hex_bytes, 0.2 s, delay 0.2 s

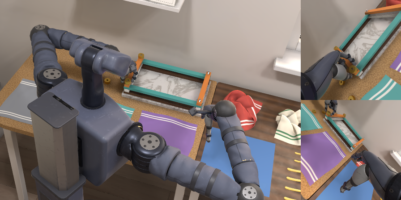R 310 1213 1144, 0 100 0, -4 0 100, 96, tips 15 -12 123, 21 106 124, 4 106 125, -13 107 122, -28 104 102. L 2 1276 1462, 0 100 0, -59 0 -81, 6, tips -1 -32 124, 31 -63 125, 6 -44 70, -10 -42 62, -22 -40 56. Base. Camera 2144, 5 69 72, 100 -8 0

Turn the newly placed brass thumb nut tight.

800800800800800800000800800800800800800800800800800800800800800800800800800800800800E078237B47F47F48487F5800800800800800800800800800800800800
